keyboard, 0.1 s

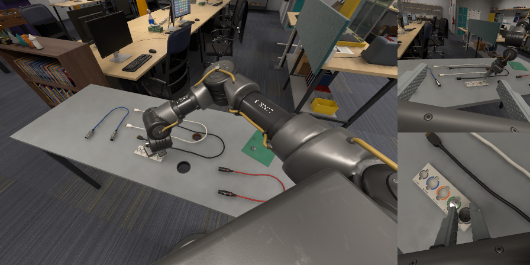R -197 583 402, -29 87 41, 82 0 58, 19. L -595 324 127, 57 7 82, 81 13 -57, 110. Base. Head -24 49. Camera 645, 0 75 66, 100 0 0

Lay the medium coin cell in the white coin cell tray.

R> a13 f5 x3
